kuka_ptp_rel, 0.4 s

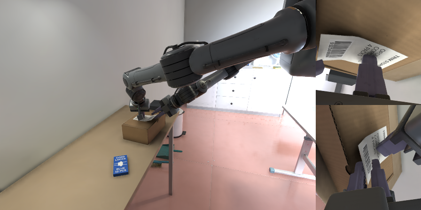R joints 49 18 -85 89 2 -69 -9, 592 16 116, 79 4 -62, 61 4 79, 13. L joints 70 15 -86 49 -47 9 53, 666 25 103, 22 -55 -80, 92 38 -1, 0. Torso joints 464. Base. Camera 203 738 478, 43 -83 -35, -89 -45 -2

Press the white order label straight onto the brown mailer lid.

R: PTP_REL {A1 -0.78, A2 6.59, A3 1.35, A4 11.51, A5 -0.56, A6 -4.81, A7 -0.51}
R: GRIP(53.4)
L: PTP_REL {A1 2.15, A2 -2.55, A3 -0.39, A4 -5.09, A5 -1.56, A6 2.59, A7 -0.92}
